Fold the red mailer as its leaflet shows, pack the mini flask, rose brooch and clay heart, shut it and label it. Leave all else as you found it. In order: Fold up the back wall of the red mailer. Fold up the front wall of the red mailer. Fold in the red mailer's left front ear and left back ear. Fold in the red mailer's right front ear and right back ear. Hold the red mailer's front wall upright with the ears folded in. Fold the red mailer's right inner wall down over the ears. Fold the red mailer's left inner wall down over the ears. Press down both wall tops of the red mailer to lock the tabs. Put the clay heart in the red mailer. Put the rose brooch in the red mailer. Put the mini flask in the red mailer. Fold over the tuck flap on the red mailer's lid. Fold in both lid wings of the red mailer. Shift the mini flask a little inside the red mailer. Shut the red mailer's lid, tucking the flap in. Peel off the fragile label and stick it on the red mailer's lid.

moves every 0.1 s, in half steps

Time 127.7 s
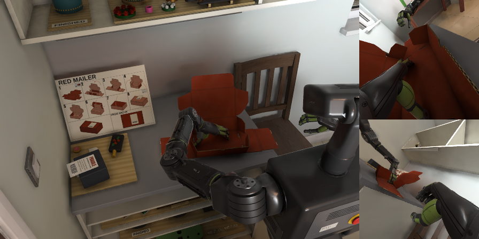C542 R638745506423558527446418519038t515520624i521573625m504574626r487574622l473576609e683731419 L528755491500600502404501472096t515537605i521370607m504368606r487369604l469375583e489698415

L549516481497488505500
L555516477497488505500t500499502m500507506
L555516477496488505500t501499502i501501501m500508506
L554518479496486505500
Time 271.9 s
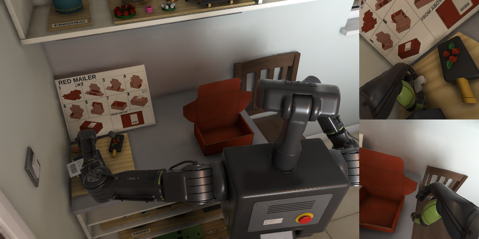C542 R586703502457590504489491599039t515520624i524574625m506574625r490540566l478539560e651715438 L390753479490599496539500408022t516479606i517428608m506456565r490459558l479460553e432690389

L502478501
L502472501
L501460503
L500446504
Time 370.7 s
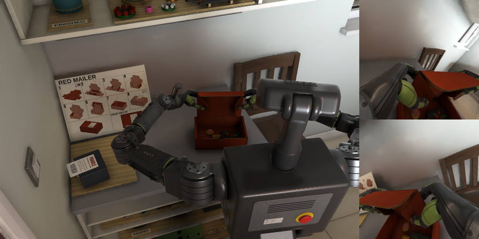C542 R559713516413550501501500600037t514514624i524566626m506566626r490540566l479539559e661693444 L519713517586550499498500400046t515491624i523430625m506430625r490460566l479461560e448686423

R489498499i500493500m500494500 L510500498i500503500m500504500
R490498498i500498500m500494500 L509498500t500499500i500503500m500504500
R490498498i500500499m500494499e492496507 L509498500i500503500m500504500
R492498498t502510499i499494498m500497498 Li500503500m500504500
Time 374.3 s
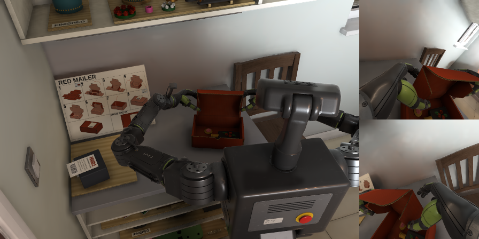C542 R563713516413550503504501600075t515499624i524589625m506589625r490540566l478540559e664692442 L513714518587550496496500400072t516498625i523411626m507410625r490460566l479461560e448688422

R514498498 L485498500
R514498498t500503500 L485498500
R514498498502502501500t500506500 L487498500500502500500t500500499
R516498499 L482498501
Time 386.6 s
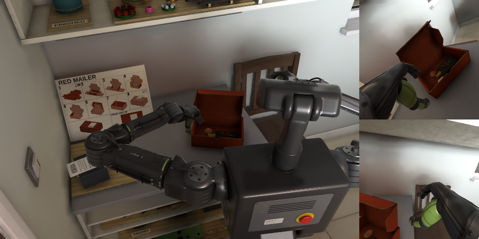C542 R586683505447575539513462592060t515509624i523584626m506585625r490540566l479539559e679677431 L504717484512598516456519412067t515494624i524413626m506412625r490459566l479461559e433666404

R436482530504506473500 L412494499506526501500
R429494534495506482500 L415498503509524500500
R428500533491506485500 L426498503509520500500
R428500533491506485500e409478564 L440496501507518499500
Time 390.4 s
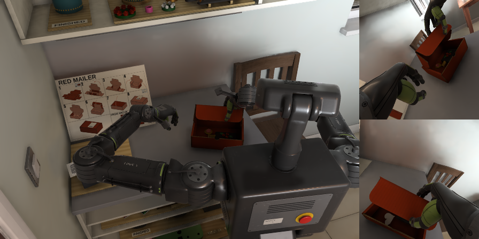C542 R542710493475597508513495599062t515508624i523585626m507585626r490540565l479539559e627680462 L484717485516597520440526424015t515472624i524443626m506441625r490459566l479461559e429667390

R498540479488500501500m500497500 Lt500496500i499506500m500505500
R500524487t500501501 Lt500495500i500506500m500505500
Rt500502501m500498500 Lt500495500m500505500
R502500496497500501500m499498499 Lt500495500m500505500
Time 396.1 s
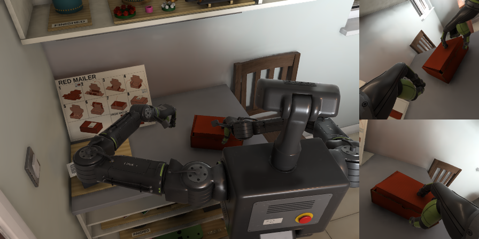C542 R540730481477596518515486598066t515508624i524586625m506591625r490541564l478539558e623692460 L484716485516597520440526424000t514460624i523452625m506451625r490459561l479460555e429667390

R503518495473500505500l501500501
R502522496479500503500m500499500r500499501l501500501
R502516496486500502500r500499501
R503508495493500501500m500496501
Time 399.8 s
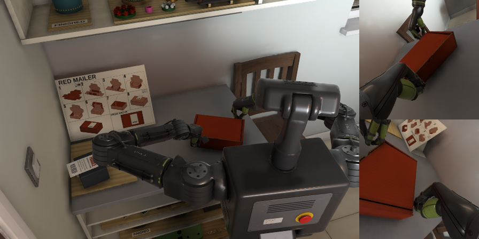C542 R561740518493600504412492547000t515544623i525549625m506549624r490540563l479539557e643687457 L510740478504600507453508412000t514460624i524453625m506451624r490459560l479460555e436672409

R515500452t501511496i498495498m500495498r500500497 L488498545e513492524
R520500452500500500500t500500499i499500499m499500500r500500497l501501498 L482498544e510494518
R520498452i500500499m500501500l500500498 L483498543e510492518
R518498451i500499500r500501497l500500498 L483498543
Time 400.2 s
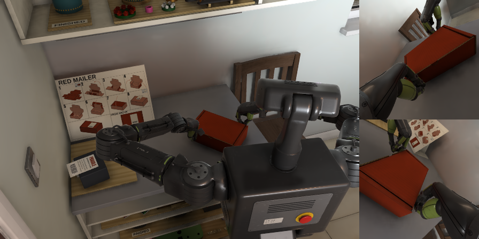C542 R565740508493600504412491548000t515542623i524550625m506550625r490540560l479540555e652687453 L506740488504600507453508412000t514461624i524453625m506451624r490459560l479460555e438670413

R514498451r500501499l500501499 L487498547
R510498450t500502500 L492498547
R506498450i499498499m500499500 L497498545
R501498450l500500501 L501498547
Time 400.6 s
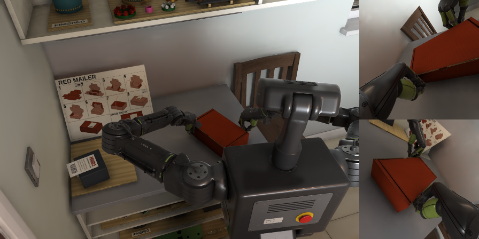C542 R567740497493600504412491547000t515542624i524550625m506550625r490541560l479541554e658687449 L504740499504600507453508412000t514461624i524453625m506451624r490459560l479460555e442669419

R497498450 L505498546
R490498449500500500500r500500501 L510498546
R488498450 L514498546e532498537
R484498453 L515498544e532498535
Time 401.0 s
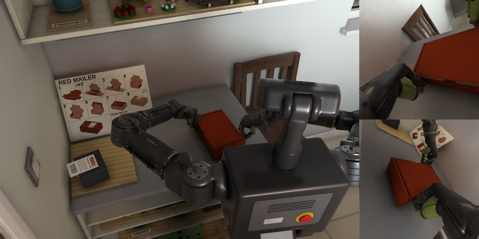C542 R565740487492600504412491548000t515542624i524550625m506550625r490541561l478541555e661688447 L506740510504600507453508412000t514461624i524453625m506451624r490459560l479460555e448669426

R482498454t500503499 L518496541e534502536
R483498466e497502503 L517498530
R492498483
Ri499498499 L502496501
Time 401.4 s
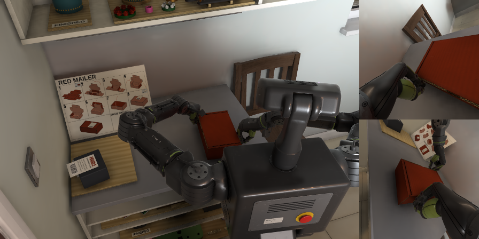C542 R562740481492600504412491548000t515542624i524550625m506550625r490541561l478541555e661688447 L509740515504600507453508412000t514461624i524453625m506451625r490459560l479460555e453669432

hold
hold
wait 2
R500500500 L496498498
hold
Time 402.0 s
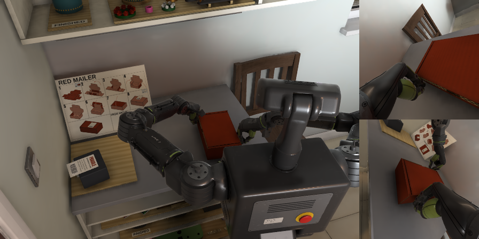C542 R562740481493600504412492547000t515542624i524550625m506550625r490541561l478541555e661688447 L509740515504600507453508412000t514460624i524453625m506451625r490459560l479460555e453669431

R498498499
hold
hold
R513484500 L487484494
R523468502 L477468494
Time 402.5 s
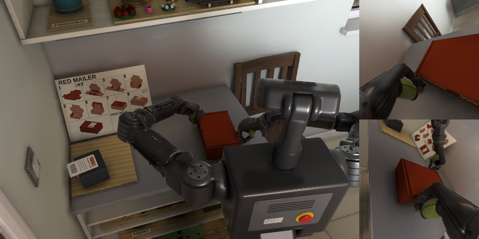C542 R563739481493600504412492547000t515542624i524550625m506550625r490541561l478541555e661688446 L507739515504600507453508412000t514460624i524453625m506451625r490459560l479460555e452669431

R520448500 L483446494
R512434499 L491432496
R507434499 L495434497
R504446500 L497446497
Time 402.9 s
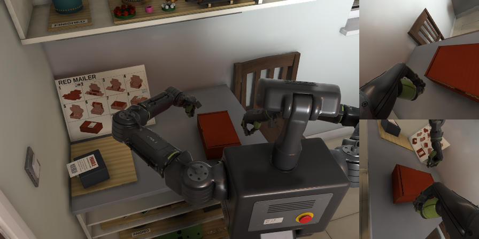C542 R566726482492600504412491547000t515542624i524550625m506550625r490541561l478541555e664682446 L504726514504600508453509412000t514460624i524453625m506451625r490459560l479460555e449664428

R503470499 L497470497
R501488498
hold
hold
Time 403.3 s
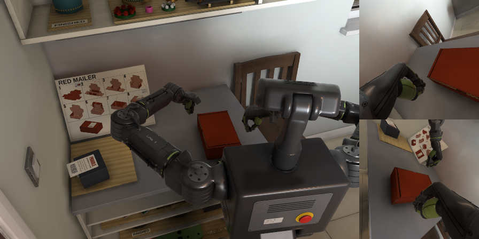C542 R566722482493600504412492547000t515542624i524550625m506550625r490541561l478541555e664680446 L504723514504600507453508412000t514460624i524453625m506451625r490459560l479460555e449663427

hold
L501496498
B499500504
B498498515
B496495531
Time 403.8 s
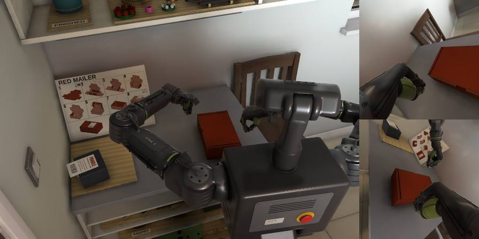C542 R564722482492600504412492546000t515542624i524550625m506550625r490541561l478541555e663680447 L502723513504600507454508411000t514460624i524453625m506451625r490459560l479460555e448663425

L502498496 B493493546
B491492557
L502496496 B490491564
B490490567
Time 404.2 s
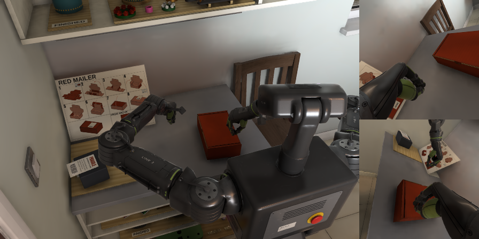C542 R547722476492600502404492528000t515542624i524550625m506550625r490541561l478541555e653680460 L480722495502600508472508404000t514460624i524453625m506451625r490459560l479460555e444663402

Li500498500 B490490567
B491491561
B493493552
B495495539
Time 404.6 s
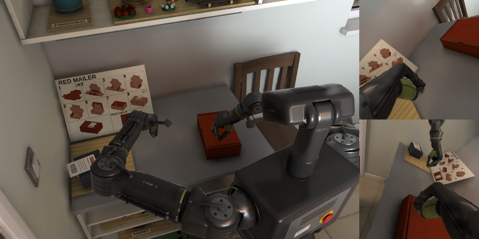C542 R533722469492600501401492511000t515542624i524550625m506550625r490541561l478541555e638680472 L463722475501600508489509401000t514460624i523453625m506451625r490459560l479460555e445663376

B496497524
hold
hold
hold
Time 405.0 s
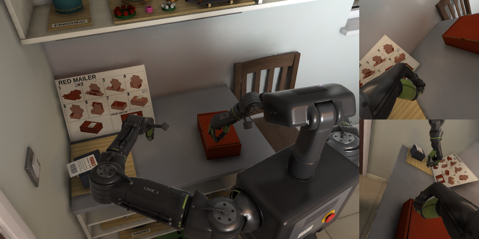C542 R531722468492600500401492508000t515542624i524550625m506550625r490541561l478541555e635680475 L461723472501600508492508401000t514460624i523453625m506451625r490459560l479460555e446663370

hold
hold
Li501496501
Lt500499500i502492502m500501499
Lt500510502i503482504m499507491
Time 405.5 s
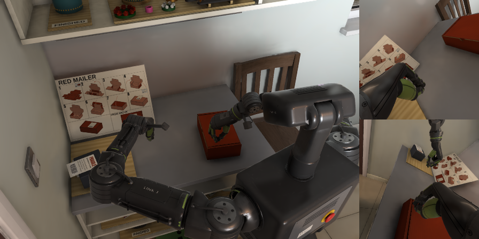C542 R531722468492600500401492508000t515542624i524550625m506550625r490541561l478541555e635680475 L461723472501600508492508401000t514460624i523451625m506451624r490459560l479460555e446663370

Lt499531503i500466504m499512474r500500502l500500501
Lt497541501i494452499m500508459l500500502
Lt501540498i492457496m501498461r499499503
Li493472495m501494477r499500502l500500502
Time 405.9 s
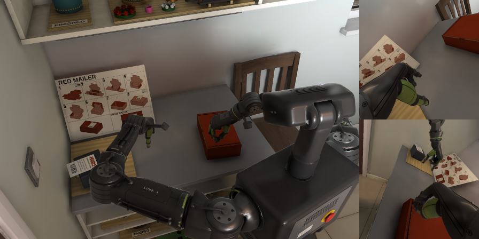C542 R531722468492600500401492508000t515542624i524550625m506550625r490541561l478541555e635680475 L461723472501600508492508401049t513499626i520409628m505461584r490459563l478460557e446663370

Lt502514497i496485496r500500502l500500502
Lm500499498
Lr500500501
Lt500499500i499501500r500501502l501501501
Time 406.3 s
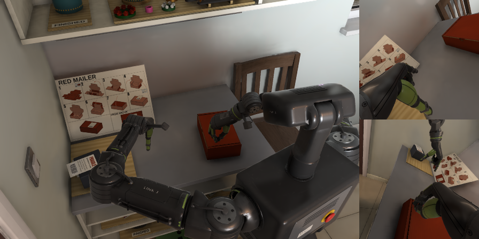C542 R531722468492600500401492508000t515542624i524550625m506550625r490541561l478541555e635680475 L461723472501600508492508401070t515512623i516396624m506457575r490459564l478460558e446663370

R515496507500498500500t500501500i500499500m501500500 L491492487505494503500t500489501i499512501
R535494519t500496500i500504500m501505500r500500502l500500502 L476482471514484509500t500487501i499512501
R549492527501496498500t500491501i501510501m500510500r500501503 L465474457520478514500t500486501i500511500
R553490529501494498500t500490501i501512501m500511500r500501504 L462472454522476515500t500487500i500510499
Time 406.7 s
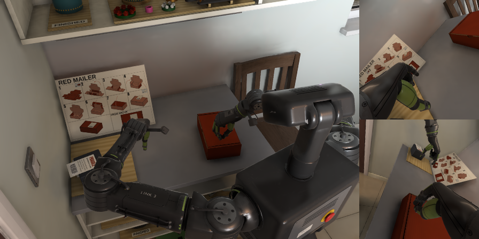C542 R537722472492600501400492506000t515539624i524554625m506555625r490541562l478541556e641679473 L455720467493598517502517401051t515499624i515409626m506457575r490460566l479461559e443662361

R554490531500494500500i500508500r500500502l500500502 L459472455525476514500t500487500i500511500
R554492531498494499500r500500502 L459472455525476514500t500488500i500512500
R554492531499496497500r500499501 L459476455522476515500t500488500i500512500
R555492534501496498500l500499501 L455480455522474515500t500490500i500512500
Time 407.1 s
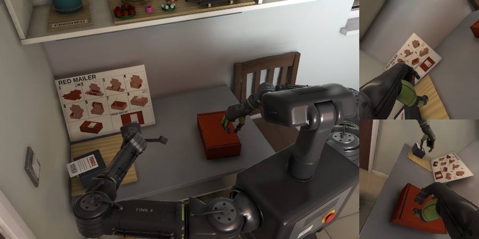C542 R549720479493600500400493502015t515532625i524562625m506562625r490541565l478540558e651677468 L446714458479592532517535408030t515485624i515423625m506457575r490460566l479461559e441666346

R553492533501494498500r500499501 L456486453524474515500t500491500i500505500
R555492534499494497500l501499501 L455490450524476515500t500498500i500505500
R551494537499494497500 L453494450524476515500t500497500
R548496540501496498500 L450500451522476515500i500505499m500500499e506514459
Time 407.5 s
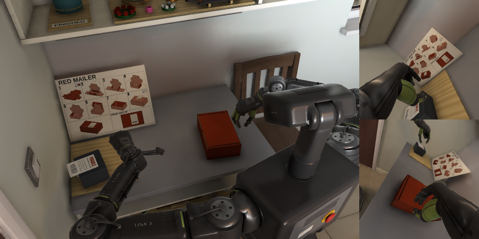C542 R561719487494600500400494498015t515532625i524562625m506562625r490540566l479539559e658676464 L434711448462582542528554420019t515478625i515430625m506457575r490460566l479461559e441672334

R544496542501496498500 L448506450524476515500t501490498i501511498m500500497r500500498l500500498
R545496545501494498500 L445508446524476515500t500496499i500504499m500499500r500500499l500501500
R543498546501494498500e506494496 L442514445522480519500t500501500i500497501r500500501l500500501
R543500544501496498500e506492496 L438520443522484523500i499494501r500500501l500500501
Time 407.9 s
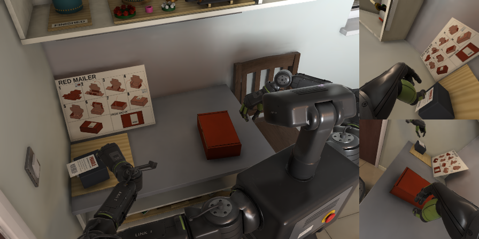C542 R570719497495600500400495494015t515532625i524562625m506562625r490540566l479539559e661675463 L421713437445569547533570437012t515472624i516435625m506456574r490460565l479461559e443675325

R543498544501496498500 L434530443521492527500m500500501
R545498545498494499500 L433538445517502530500
R542498543498494499500 L437542451512506527500
R539498540501496498500 L439546456511506525500
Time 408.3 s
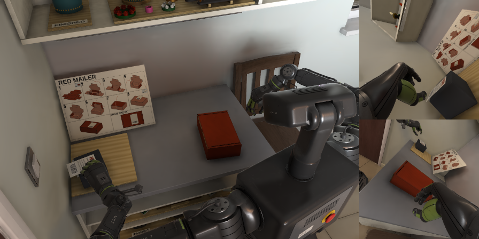C542 R580719507496600499401495490015t515532625i524562625m506562625r490540566l479539559e661675463 L406721425432550554518583447017t515475624i515431625m506456575r490460566l479461560e445678320

R527498528 L448542469510504518500
R513498510 L458540481507504510500
L474528490
L491510496
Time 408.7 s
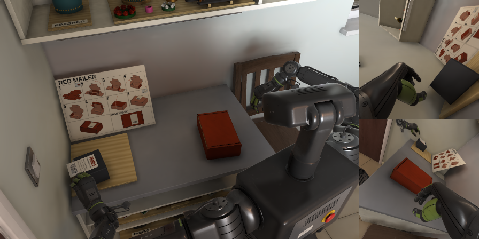C542 R583719511496600499401496489015t515532625i524562625m506562625r490540566l479539559e661675463 L396730421430541559509587451017t515476624i515431625m506456575r490460566l479461560e445682323

hold
hold
L500496500
hold
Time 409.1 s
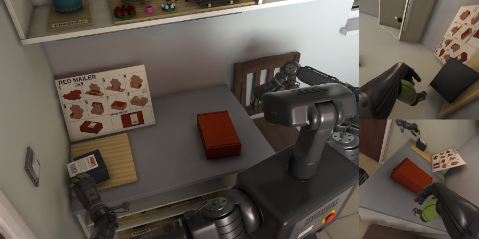C542 R584719511496600500401496489015t515532625i524562625m506562625r490540566l479539559e661675463 L396730421430541558509587451017t515476624i515431625m506456575r490460566l479461560e444683323

L497498501
L488504512e495502520
L476510524
L473510529501500503500
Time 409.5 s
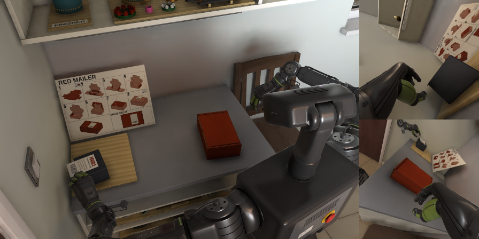C542 R584719511496600500401496489015t515532625i524562625m506562625r490540566l479539559e661675463 L393731424430541559509587451017t515476624i515431625m506456575r490460566l479461560e444684327

L474510528
L478508525
L480504519
L484500517
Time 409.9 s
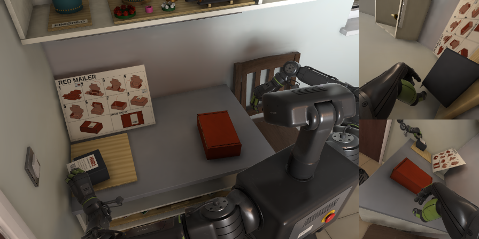C542 R583719511496600500401496489015t515532625i524562625m506562625r490540566l479539559e661675463 L387733429429540559508587451017t515476624i515431625m506456575r490460566l479461560e443687334

L486500516
L491498509
hold
hold
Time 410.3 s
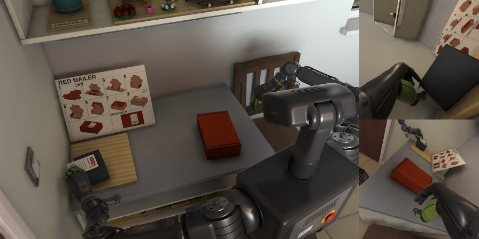C542 R583719511496600499401496489015t515532625i524562625m506562625r490540566l479539559e661675463 L385734432429540559508587451017t515476624i515431625m506456575r490460566l479461560e443688337

Lt500499500
L503498499t500495500i500504500
L504496502
Lt500496500i500504500
Lt500496500i500504500
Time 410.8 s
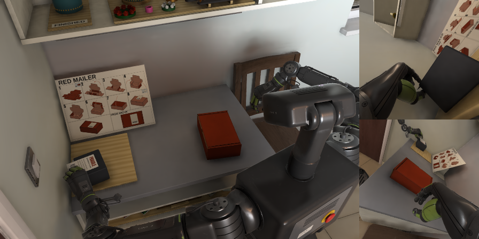C542 R584719511496600499401496489015t515532625i524562625m506562625r490540566l479539559e661675463 L386733432429540558508587451010t515471624i515434625m506456574r490460566l479461560e443688337

Li500504500
Lt500496500i500505500
Lt500496500i500505500
Lt500496500i501505500
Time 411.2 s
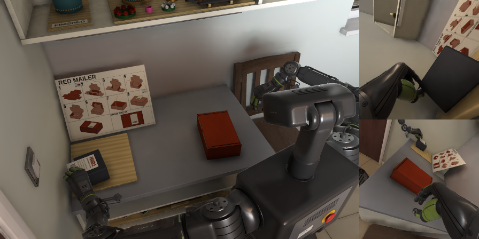C542 R583719511496600499401496489015t515532625i524562625m506562625r490540566l479539559e661675463 L386733432429540559508587451004t515467624i515440625m506456574r490460566l479461560e443688337

Lt500496500i501505500
Lt500496500i501505500
Lt500496500i500505500
Lt500496500i499500500
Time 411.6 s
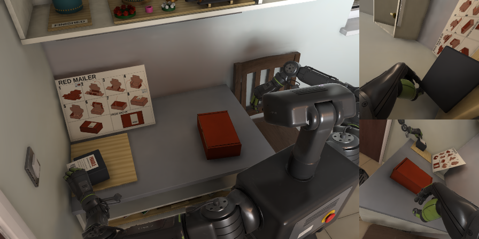C542 R584719511496600499401496489015t515532625i524562625m506562625r490540566l479539559e661675463 L386733432429540559508587451000t515462624i516444626m506456574r490460566l479461560e443688337

Lt500496500i500499499
L501500498t500496500
Lt501490496i503515495m500500499r500500499l500500499
Lt502483492i504524491m500500497r500500497l501500497
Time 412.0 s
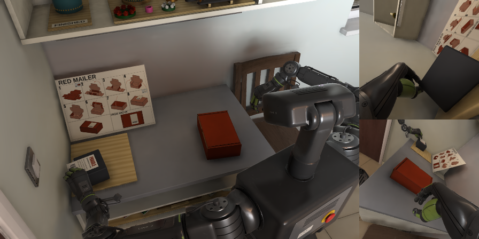C542 R583719511496600499401496489015t515532625i524562625m506562625r490540566l479539559e661675463 L386733432429540558508587451000t515458624i516443625m506456574r490460566l478461559e443688337

Lt501487494i503521493
L504500500t501483493i503522491m500500497r500500497l501499497
Lt502480491i504525488m500500497r500500497l501499497
Lt503477489i504528486m500500497
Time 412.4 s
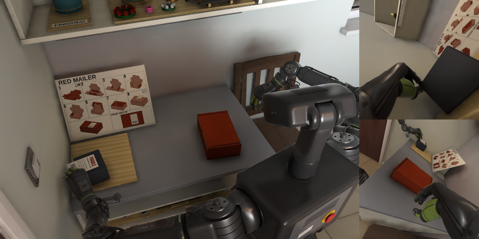C542 R583719511496600500401496489015t515532625i524562625m506562625r490540566l479539559e661675463 L385733432429539559508587452000t515458623i517446626m506456570r490460562l479460556e443688337

Lt504474487i506530483m500500497r500500497l500500498
Lt504471484i507533480m500500497r500500497l500500498
R500494500 L505500498t505470483i508534479m500500497l500500498
R500482500e497482501 L505490498m500500497r500499497l500499498e499484502
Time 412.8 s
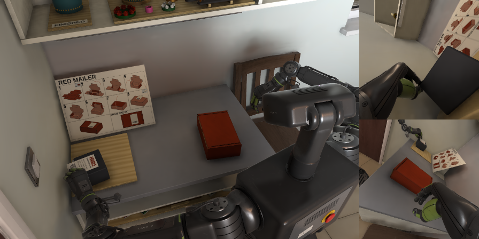C542 R583718511496600499401496489015t515532625i524562625m506562625r490540566l479539559e661675463 L385732432429539559508587452000t515457623i516447625m506456567r490460559l479460553e443688337

R501468498e499466502 L505474498m500500497e499468502
R503454497e500460500 L505454498e499458497
R505452498e497462501 L504448495t505475486i507531482m500499498r499499499l500499499e501456494
R503452497e497458501 L501450494t505475487e499456497
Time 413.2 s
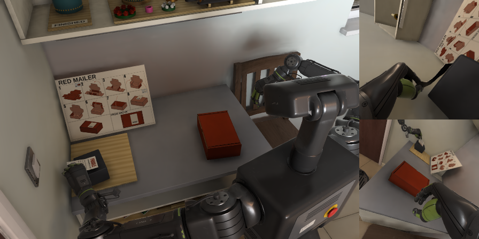C542 R584709511496600500401496489015t515532625i524562625m506562625r490540566l479539559e661667463 L386724432429540558508587451000t514456622i517448625m506456564r490459557l479459551e443680336

R501458498e497460503 L501458498t505482492i505524488m500499498r499499499e499462502
R500462500e497464503 L500462500t504489496i503517493r500499499e499464502
R500466500e497468501 L502464501t504490496i503516493r500498499e501466503
R501464498e497464501 L503462499e501464503
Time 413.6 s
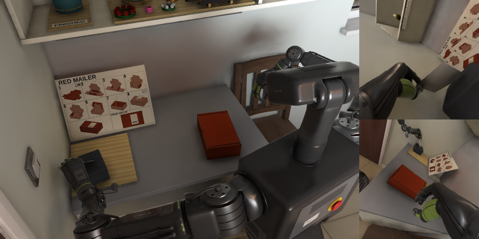C542 R583701511496600499401496489015t515532625i524562625m506562625r490540566l479539559e661659463 L386716432429540558508587451000t515457623i519448625m506455562r490457556l478458551e443671336

R502458496e497458501 L501458498t503488496r500499500e501460503
R502458496e499456502 L501458498e501460503
R501466498e497460501 L503464499e501464507
R501480498e497474501 L503480499e501478507
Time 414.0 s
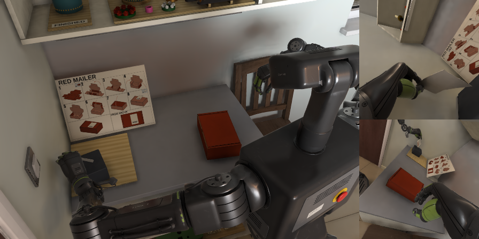C542 R583693511496600500401496489015t515532625i524562625m506562625r490540566l479539559e661649463 L386707432429540559508587451000t515457623i519448625m506455562r490457556l478458551e443662337

hold
hold
hold
Lt504488495m500500501
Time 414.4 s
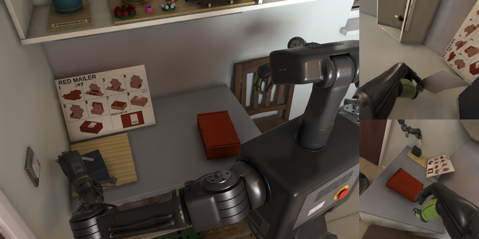C542 R583692511496600499401496489015t515532625i524562625m506562625r490540566l479539559e661648463 L386707432429540558508587451000t516457623i519448625m506455562r490457556l478458551e443661337

hold
R498506499 L510488502
R493520501 L526470505
R489530504 L541458510
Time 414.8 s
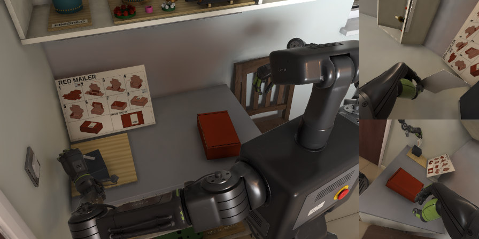C542 R583694511496600499401496489015t515532625i524562625m506562625r490540566l479539559e660649463 L388704433429540558509587451000t516457623i519448625m506455563r490457556l478458551e443660335

R489534504 L553454518
R488536501500498500500 L566460528501502498500
R488534503 L579474539502504496500t505488495
R489534504 L588488547504506495500e497502525
